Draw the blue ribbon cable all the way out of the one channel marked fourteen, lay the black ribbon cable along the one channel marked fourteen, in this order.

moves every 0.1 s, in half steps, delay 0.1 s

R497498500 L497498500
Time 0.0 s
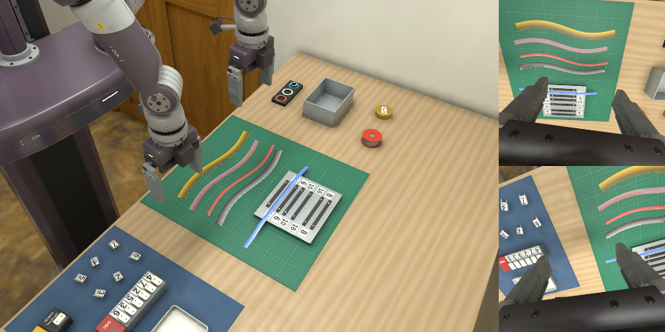C546 R462666397499600500565501576094e426549397 L500651455500600500565500576094e467533460

B500505505
B501518518
B502532533
B502540542
B501541542
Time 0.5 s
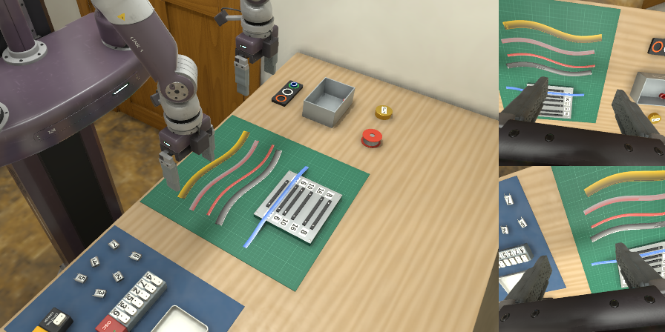C546 R474666412499600500559500581094e438549409 L506651473500600501558500581094e474533476

B501533533
B501518518
hold
hold
hold
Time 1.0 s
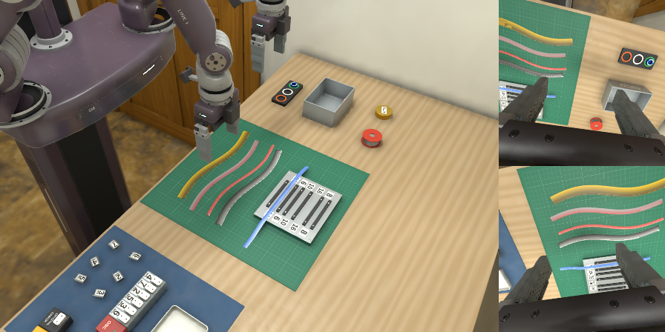C546 R481666424499600500553501585094e446549419 L510650487500600500553500585094e477532488

hold
hold
hold
hold
hold
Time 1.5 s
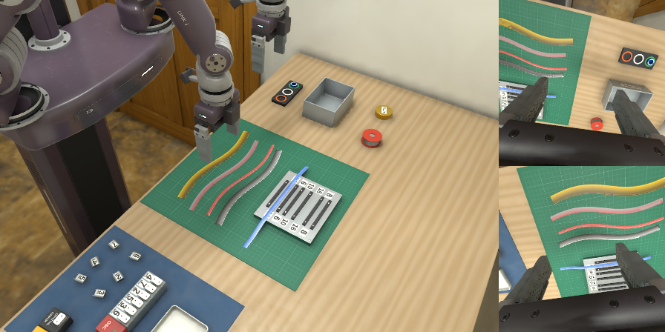C546 R482666425499600500553501585094e446549419 L511651488499600500553500585094e478533488

hold
R501504494500492500497
R506508488500482500492
R510514480500474500500
R513518473499468498494
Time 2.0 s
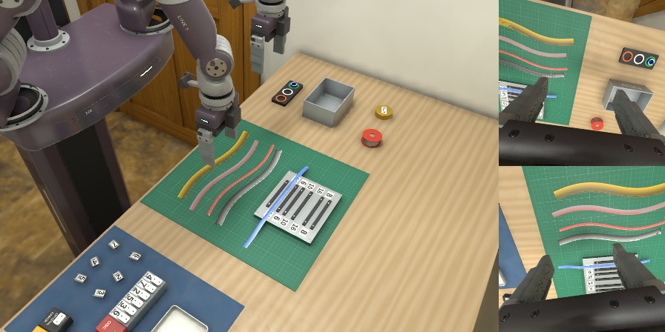C546 R483668422499600500543501590086e448551418 L511651488500600500553500585094e478533488

R513520471499464498500
R513518471499464498494
R513518471500464500500
R514520472500464500495
R514520472500464497500
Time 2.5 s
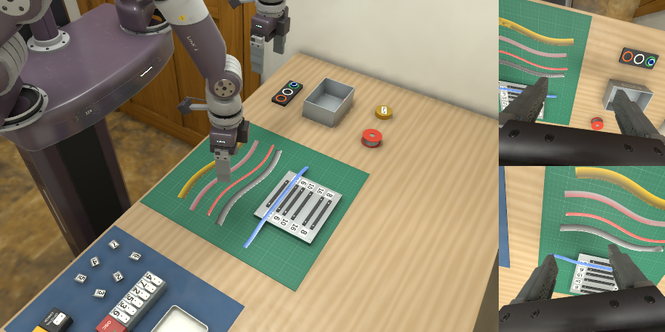C546 R487674414499600500509500600069e453556413 L511651487500600500553500585094e478533488

R513518471500464497494
R511520472499464498500
R513518473499464498495
R513518473500464500500
R513520471500464500494
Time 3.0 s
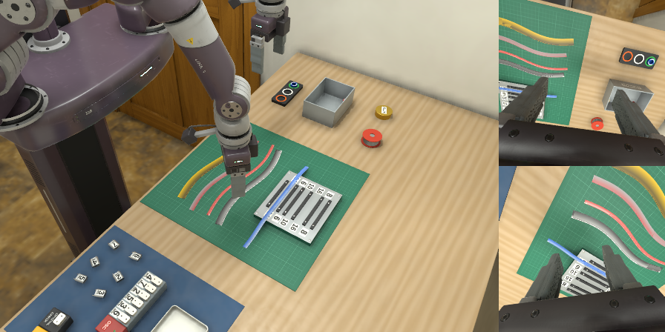C546 R492680407499600500475500597058e456562408 L511651487500600500553500585094e478533488

R513520471499466498500
R511520472499464498495
R513520473499464498500
R513522473499464498496
R513524473500464500500
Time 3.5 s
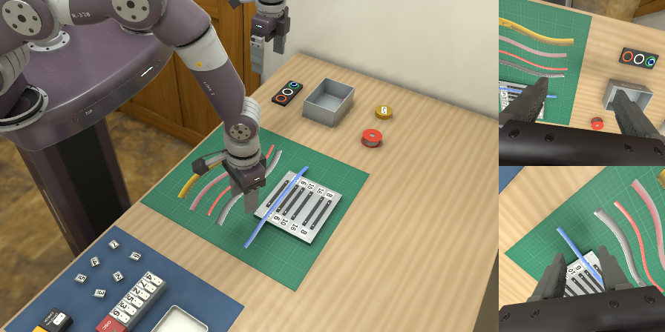C546 R496686399500600500443500582043e460569403 L511651487500600500553500585094e477533488

R511526474500464500497
R511532477499466498500
R510538480500466497500
R507542485500470497500
R503538490499476498500
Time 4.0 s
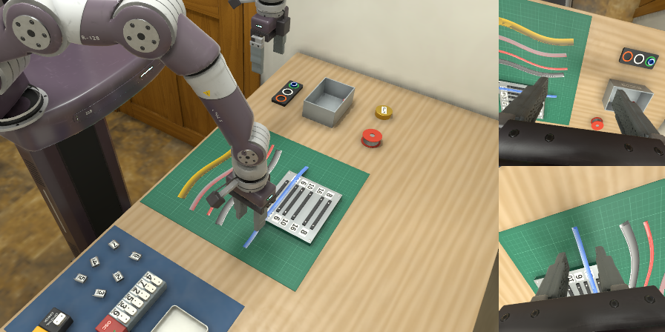C546 R499696393500600501420499560040e463579399 L511651487500600500553500585094e477533488

R499522496
R497506500499496498500
R497498500
hold
hold
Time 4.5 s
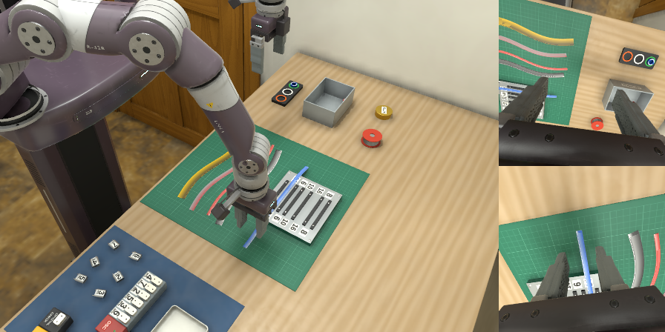C546 R499699393500600500416500555040e463582399 L511651487500600500553500585094e477533488

hold
R497498500
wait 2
R494516499500500500493
R496534498500502500488
R498536497
R496532498
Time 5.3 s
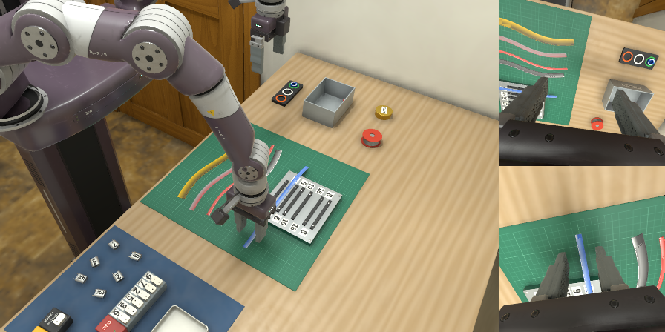C546 R499704393500600500417500555040e464585398 L511651487500600500553500585094e477533488

R497524500
R497514500
hold
hold
R498498501500500500472
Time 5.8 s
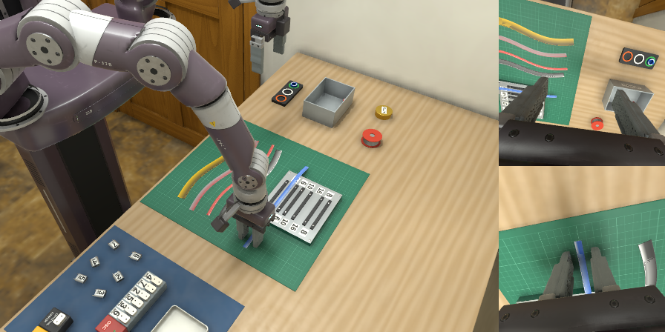C546 R499709392500600500417500555028e465591398 L511651487500600500553500585094e477533488

hold
hold
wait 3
R482488476
R466478450
R456472433
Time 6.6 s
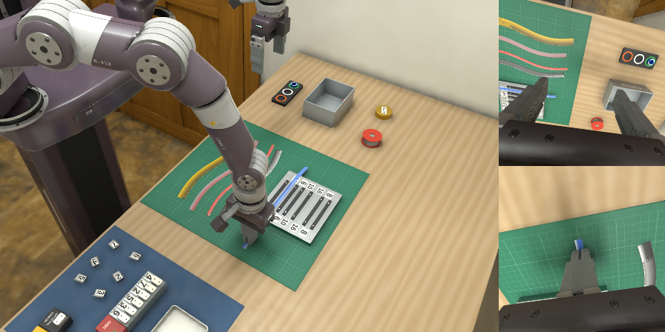C546 R497707389500600500417500555001e463587394 L511651488500600500553500585094e477533488

R448468426
R447460425
R447456428500502500500
R447448432498504501500
R449442438498506501500
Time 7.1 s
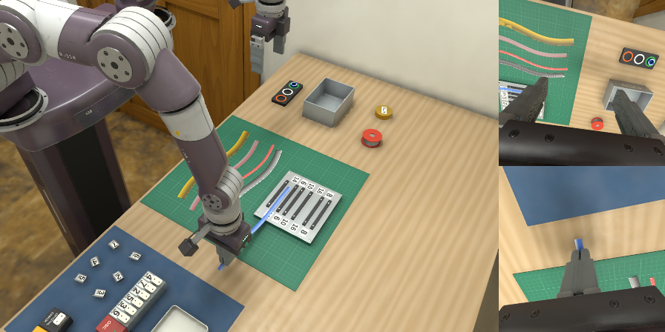C546 R483697370501600501417500556001e455575380 L511651487500600500553500585094e478533488

R454432447498510501500
R456424458500514503500
R463414473501516502500
R469408488501518502500
R474404499500520503500
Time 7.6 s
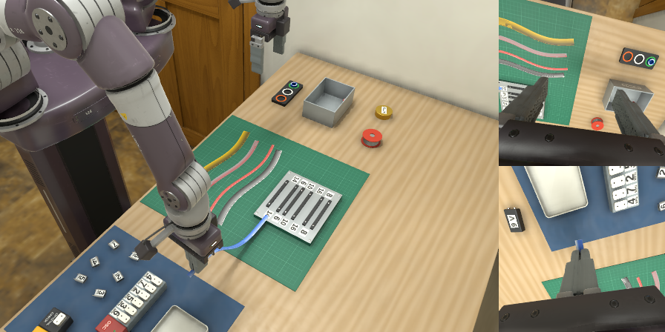C546 R473677359501600500425500566001e442556377 L510651487499600500553500585094e478533488

R478406504500522503500
R482422506501518502500
R488442504501514502500
R494468502
R496490501
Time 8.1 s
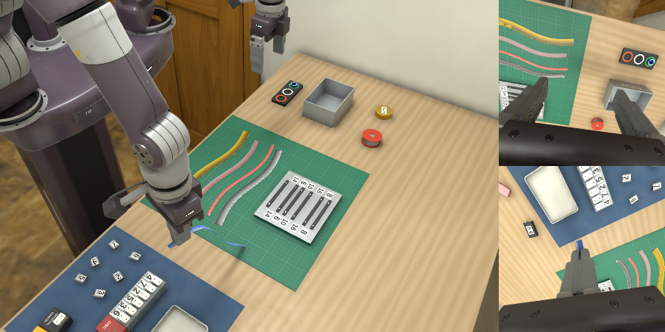C546 R468657359500600500436500577001e433543382 L510651487500600500553500585094e478533488

R498498501500500500500
hold
hold
hold
hold
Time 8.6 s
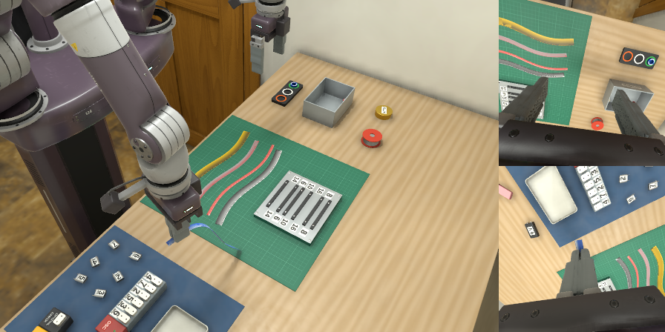C546 R468657359500600500436500577001e433543382 L510651487500600500553500585094e478533488

R483502520500512500500
R466504542500524500500
R454512556500532500500
R451520561500536500500
R450536564502538499500
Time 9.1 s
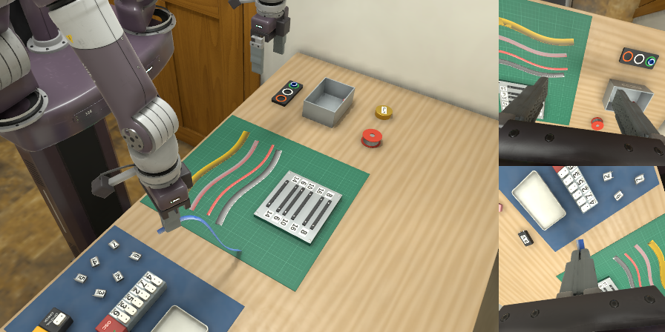C546 R461659369500600500452500588001e431540387 L510651487500600500553500585094e478533488

R450552564503536500500
R452566560503534500500
R453578557500532500500
R455582553500530500500
R456584555500530500500
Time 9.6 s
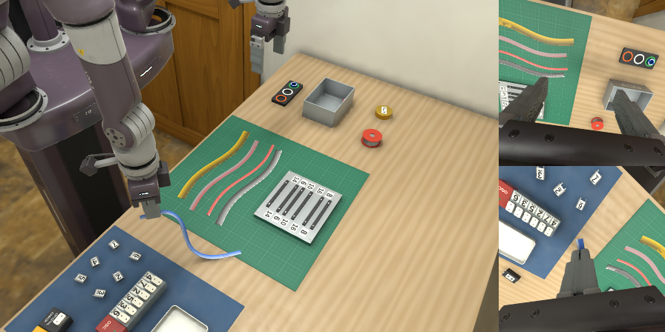C546 R449674384500600500480500598001e437548389 L511651487500600500553500585094e478533488

R458584554500530500500
R459584552500528497500
R463582544500524497500
R470576537502520499500
R479566525502516499500
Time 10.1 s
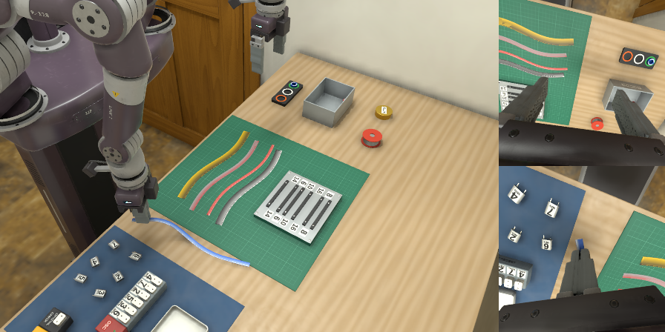C546 R438699399499600499509501600001e452576397 L511651487500600500553500585094e478533488

R486554515502510499500
R493530508
R497508502
hold
hold
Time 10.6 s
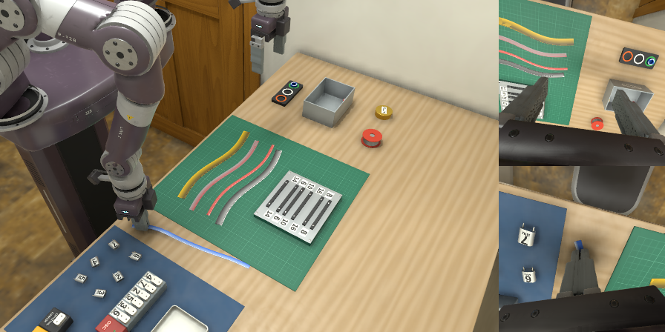C546 R435709402499600500516500599001e454584399 L511651487500600500553500585094e478533488

R499500498500500500523
hold
hold
R498498501
hold
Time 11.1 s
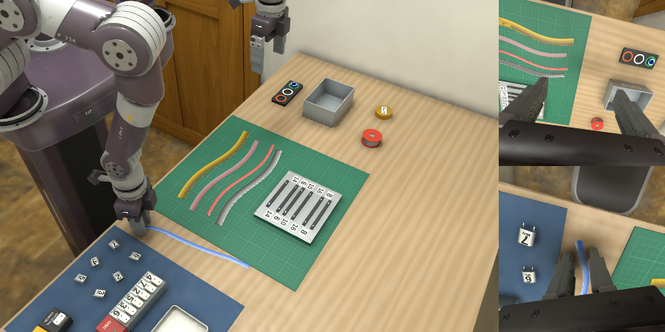C546 R436709402499600500516500599024e454584399 L511651487500600500553500585094e478533488

hold
hold
R500472500502490499500 L498506494500508500497
R503448500500478500500 L499516486500518500491
R512448503499470498500 L499526478500526500500
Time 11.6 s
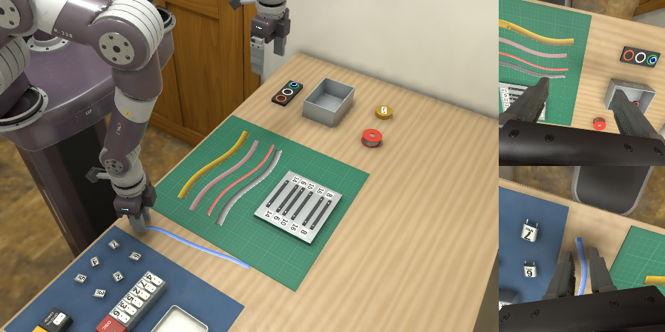C546 R436705402500600500510500599024e453582398 L511652486499600500557500582085e478533488

R522460506500464500503 L501534474499532498494
R533474508500464500500 L503536473499534498500
R540484508500464500500 L504536472500534500493
R544492510500464500500 L503536470500536500500
R544500510500464500504 L501536472499536498494
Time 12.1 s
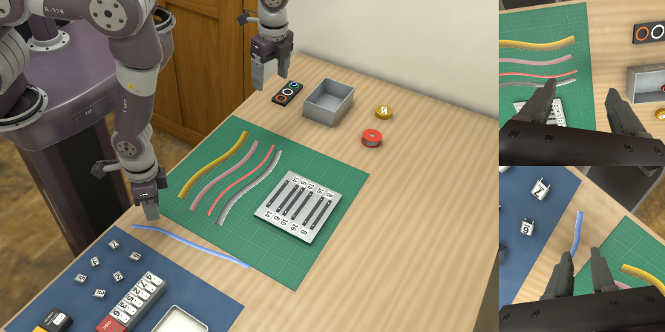C546 R446697404500600500474500597027e452570403 L512663478499600501581501558072e488541482

R547502510500466500500 L501536472499534498500
R546500511500466500500 L501534472499534498494
R544500510500464500500 L501534472499534498500
R546500508500464500503 L501536472499534498494
R547502510500466500500 L501536472499536498500
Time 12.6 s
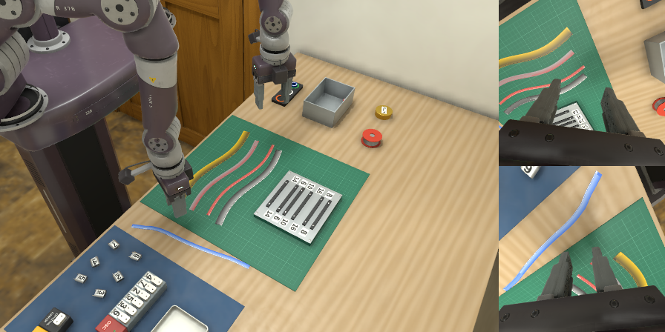C546 R458698406499600500446500584034e454570406 L514672471500600500595500532054e493548476

R549500509500466497500e520506510 L501536472500536500494e512518486
R547500510500464497500e514502505 L501536472500534500500e520534473
R544502510500466500504 L503536473499532498495
R539500506500472500500 L503530478499528498500
R529500506500478497500 L500522483499522498500
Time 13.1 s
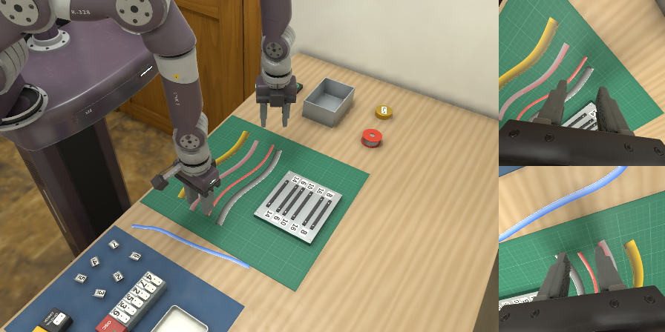C546 R472698409499600500420499561038e458572409 L515684464499600500600501497043e499559468

R522500506500482497500 L499520486499518498500
R522500506500480500500 L499524486500520500497
R530500507500474500500 L500536483500526500500
R536500508500474500503 L501544482499530498500
R526500505500480500500 L501548487499528498500
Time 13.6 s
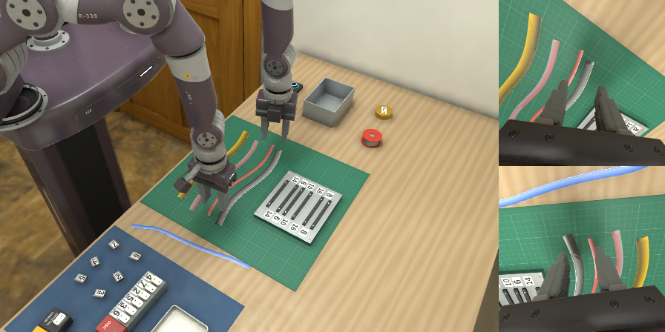C546 R480699411499600500409499542041e460575411 L516693459500600500597500474040e502568464

R514498502500488497500 L500540493500522500500
R503498500 L498518497
R498498501500500500500
hold
L497498500
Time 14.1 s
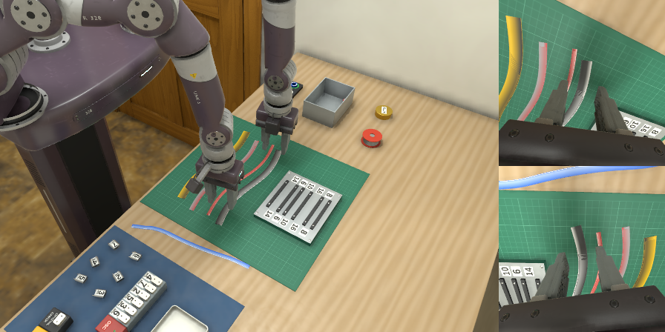C546 R482699411500600500407500537041e460575411 L516698458499600500594501465040e504573463

R499500498
hold
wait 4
L496496501
hold
hold
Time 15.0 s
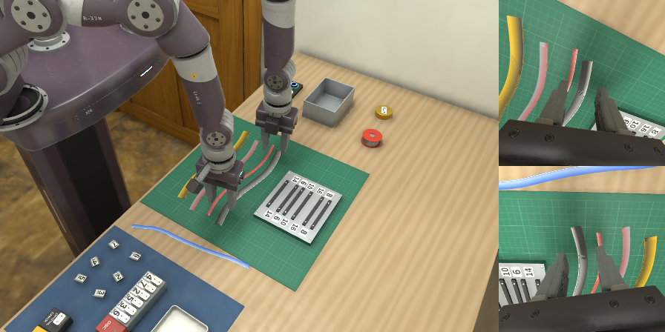C546 R482699411500600500407500537041e460575411 L516698458499600500594500465040e503573463

R499516498500500500492 L500516497500500500490
R500534500500500500487 L505532496500500500483
R502538499 L505536496
R502532499 L505532496
R497524500 L502522499
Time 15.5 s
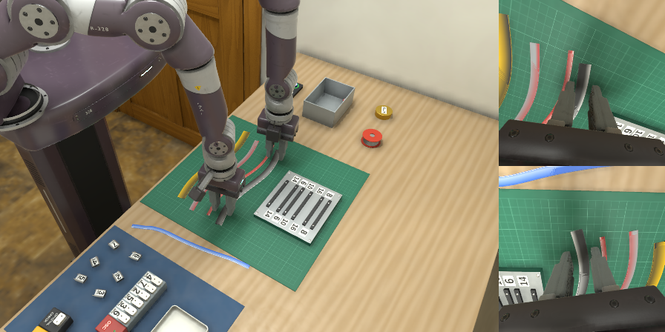C546 R483707411499600500407499537028e462582411 L517706457499600500594501465023e506580462

R496514501 L497512500
R497506500 L497504500
hold
hold
R499498498500500500472 L497498500500500497477
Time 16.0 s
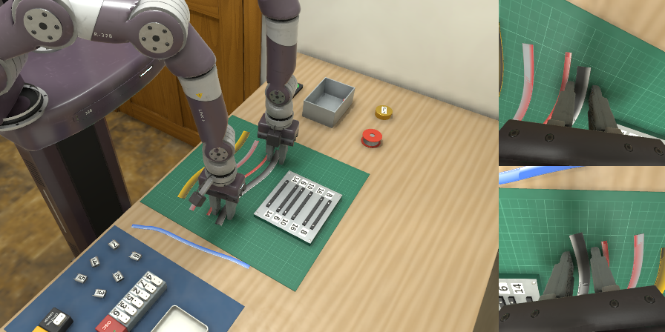C546 R483709411499600500407499537028e463585411 L517708458499600500594501465023e506582462

hold
L497498500500500500500
hold
hold
hold
R502476499 L500476497
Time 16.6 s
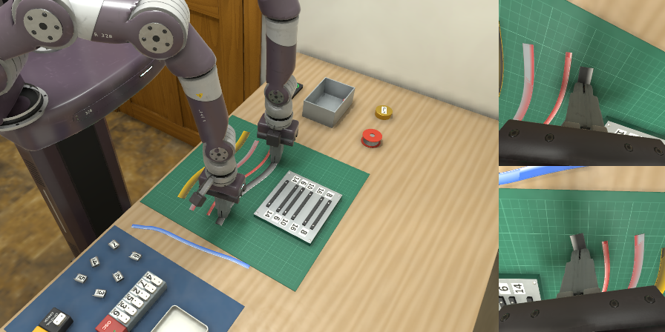C546 R483709411499600500407499537001e463585411 L517708458500600500594500465001e506582461

R506454495502502499500 L505454494500502500500
R515448487502506499500 L514448489500506500500
R528454477500510500500 L524454482500510500500
R546470468498514501500 L540470473500516500500
R557486463500516500500 L549488469500518500500
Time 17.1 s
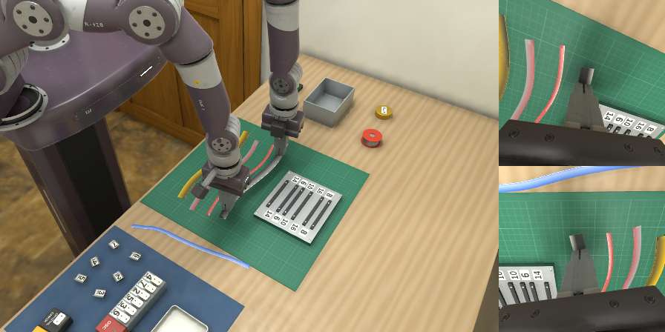C546 R488698408500600500409500542001e462577408 L522697455500600500591500460001e504574461

R559498462500516500500 L553498468500518500500
R556504464500516500500 L549504469500518500500
R540516473499512498500 L535514477500514500500
R523522483499508498500 L519522486499508498500
R508516494 L508516494499504498500
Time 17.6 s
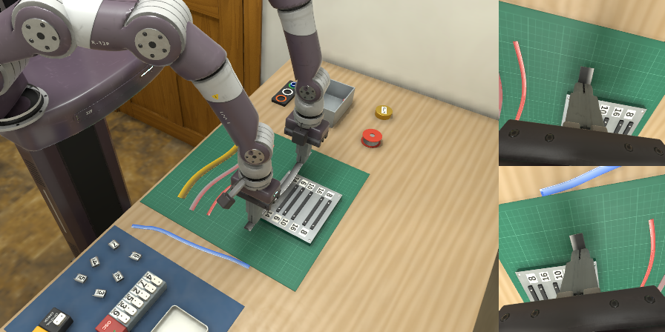C546 R502701399499600500416499554001e465585403 L535699447499600500584501446001e507581459

hold
hold
R497498500
hold
R496506498 L500504500
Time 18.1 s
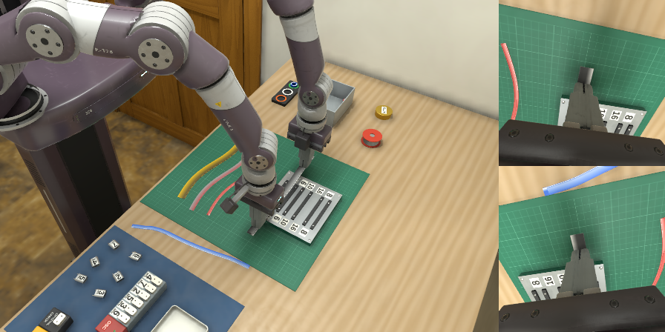C546 R503702398500600500416500555001e465586402 L535701447499600500584500445001e507581459

R496512498 L501510502
R496518498 L501516502
R497518500 L498518501
R497512500
L498502501
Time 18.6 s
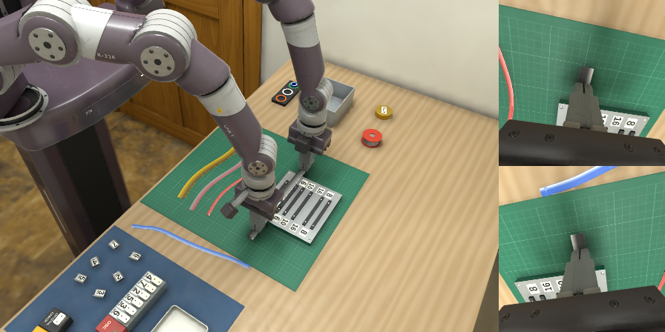C546 R503706398500600500416499555001e465590402 L536705447499600500584501445001e508585459

hold
hold
hold
R496498498500500500527 L497498500502500499527
hold
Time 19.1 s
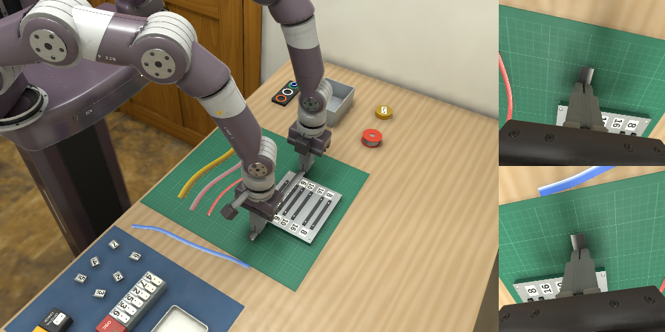C546 R503707398500600500416499555011e465590402 L536705447500600500584500445017e508585459

hold
hold
R498494501500500500510 L497494500500500500510
R498468501 L500466500
R497436500500500500513 L500434500500500500513
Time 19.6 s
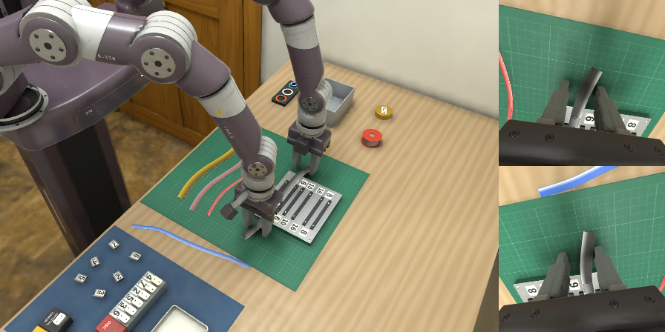C546 R503704398500600500416500555038e465588402 L536702447500600500584500445038e507583459

R496408501 L497408500
R496396501500500500507 L496396498500500500507
R497408500 L497406500
R497430500 L497428500
R497460500 L499460498
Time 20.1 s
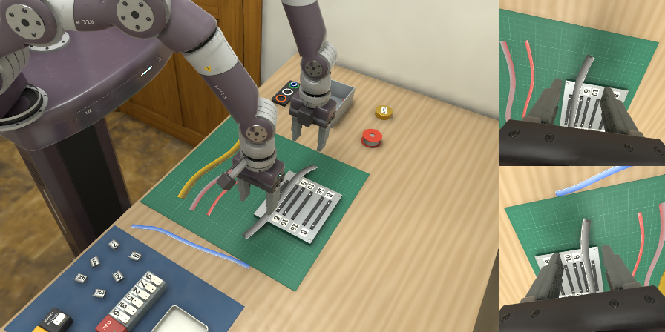C546 R503681398500600500416500555058e459568403 L536679447500600500584499445058e501563462

R499486498
hold
hold
hold
hold
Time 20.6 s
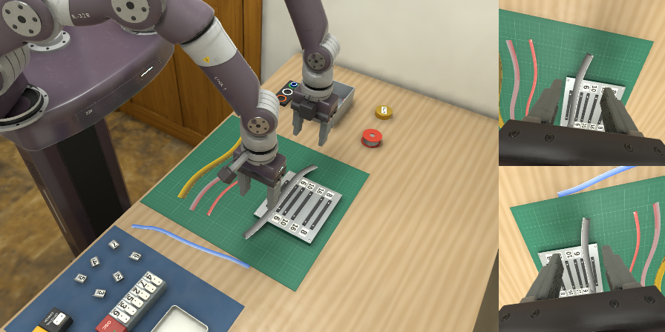C546 R503679398500600500416500555058e459567403 L536678447500600500584500445058e501562462

hold
hold
hold
hold
hold
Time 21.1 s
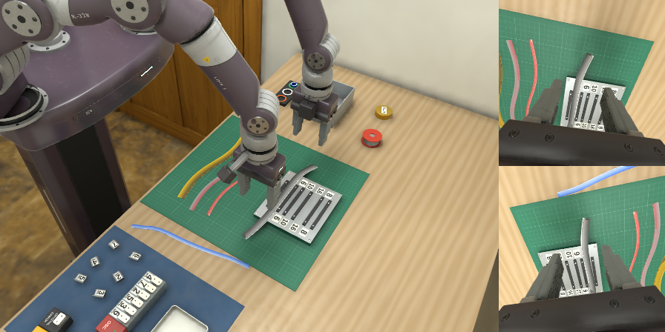C546 R503679398500600500416500555058e459567403 L536678447500600500584500445058e501562462

hold
hold
hold
hold
hold
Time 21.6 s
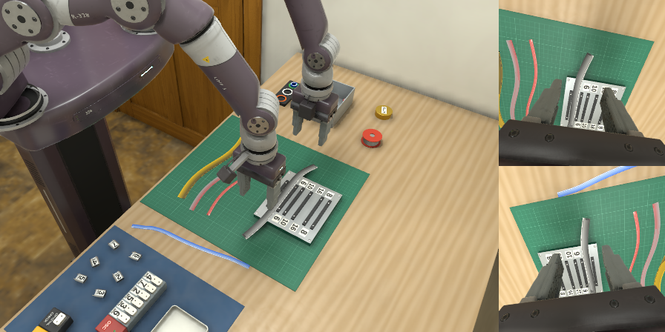C546 R503679398500600500416500555058e459567403 L536678447500600500584500445058e501562462

done
